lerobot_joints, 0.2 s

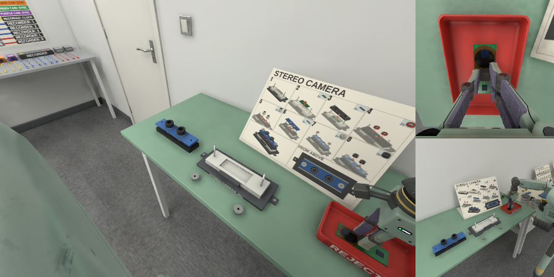R joints 85 102 -76 124 -73 95 -47, 585 -136 34, 0 0 -100, 100 -3 0, 16. Torso joints 588. Base. Camera 222 54 477, 59 49 -64, 63 -77 0
{"j1.pos": 84.6, "j2.pos": 101.6, "j3.pos": -75.8, "j4.pos": 123.6, "j5.pos": -72.6, "j6.pos": 95.0, "j7.pos": -47.0, "grip.pos": 13, "t1.pos": 587.6, "forward.pos": 0.0, "left.pos": 0.0, "turn_left.pos": 0.0}

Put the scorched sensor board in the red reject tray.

{"j1.pos": 84.6, "j2.pos": 101.6, "j3.pos": -75.8, "j4.pos": 123.6, "j5.pos": -72.6, "j6.pos": 95.0, "j7.pos": -47.0, "grip.pos": 29, "t1.pos": 587.5, "forward.pos": -0.1, "left.pos": -0.1, "turn_left.pos": 0.0}
